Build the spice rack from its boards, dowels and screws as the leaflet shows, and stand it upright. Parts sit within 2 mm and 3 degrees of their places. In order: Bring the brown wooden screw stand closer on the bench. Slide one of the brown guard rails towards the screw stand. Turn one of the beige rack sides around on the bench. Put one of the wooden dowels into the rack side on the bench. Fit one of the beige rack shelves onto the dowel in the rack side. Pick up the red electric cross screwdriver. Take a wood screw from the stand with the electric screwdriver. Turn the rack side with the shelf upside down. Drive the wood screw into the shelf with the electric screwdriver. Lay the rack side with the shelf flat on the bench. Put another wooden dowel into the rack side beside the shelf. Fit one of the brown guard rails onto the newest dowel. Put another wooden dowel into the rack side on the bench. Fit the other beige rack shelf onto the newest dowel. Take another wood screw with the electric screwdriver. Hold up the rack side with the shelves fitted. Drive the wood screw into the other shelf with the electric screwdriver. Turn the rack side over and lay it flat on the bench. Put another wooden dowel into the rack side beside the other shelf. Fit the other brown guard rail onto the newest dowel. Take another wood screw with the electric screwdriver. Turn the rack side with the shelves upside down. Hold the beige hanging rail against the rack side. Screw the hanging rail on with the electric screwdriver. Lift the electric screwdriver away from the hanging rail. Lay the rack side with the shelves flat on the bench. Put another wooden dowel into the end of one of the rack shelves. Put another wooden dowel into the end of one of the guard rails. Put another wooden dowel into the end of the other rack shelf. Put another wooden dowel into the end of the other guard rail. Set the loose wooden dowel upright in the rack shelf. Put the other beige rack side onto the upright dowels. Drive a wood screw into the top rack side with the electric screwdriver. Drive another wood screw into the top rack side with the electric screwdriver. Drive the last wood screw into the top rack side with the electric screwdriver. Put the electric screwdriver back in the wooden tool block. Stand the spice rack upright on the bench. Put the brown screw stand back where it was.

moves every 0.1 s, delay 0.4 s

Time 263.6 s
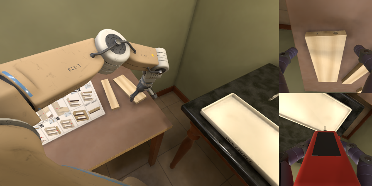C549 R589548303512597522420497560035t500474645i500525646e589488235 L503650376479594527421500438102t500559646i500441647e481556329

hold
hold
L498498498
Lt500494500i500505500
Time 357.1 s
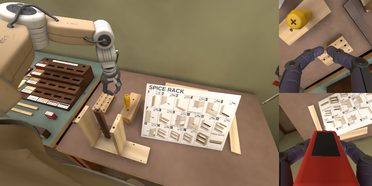C549 R592556307511597521420496560035t500473645i500524646e590489235 L473628363498600503419500442003t500510646i500490647e430535340

L541528462499498499500
L539530462500498500500
L539530461500498500500
L540529462500498499500
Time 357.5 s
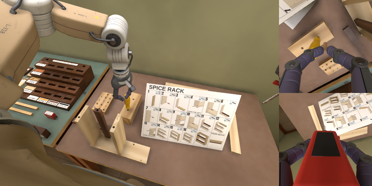C549 R592556307512597521420496560035t500473645i500524646e589489236 L489627347499600501421500438003t500510646i500490647e444534341

L539529463500498499500
L537529465500498499500
L533526468500498499500
L525519475500498499500
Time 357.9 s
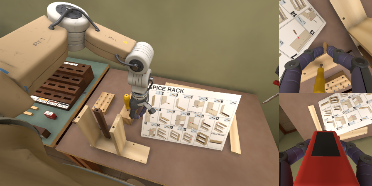C549 R592556307512597521420496560035t500473645i500524646e589488235 L506640331499600500423499436003t500510646i500490647e463545339

L518512482
L509506491
hold
hold
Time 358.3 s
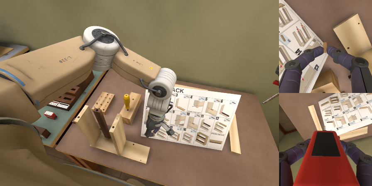C549 R592556307511597521420496560035t500473645i500524646e589489236 L521652317499600500425499433003t500510646i500490647e479556331

hold
L499498499
hold
L499499499
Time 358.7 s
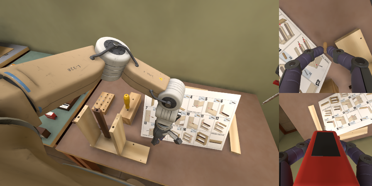C549 R592556307511597521420496560035t500473645i500524646e589489236 L525655314500600500426500433003t500510646i500490647e481558329

L498499500
hold
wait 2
B498498505
B491493518
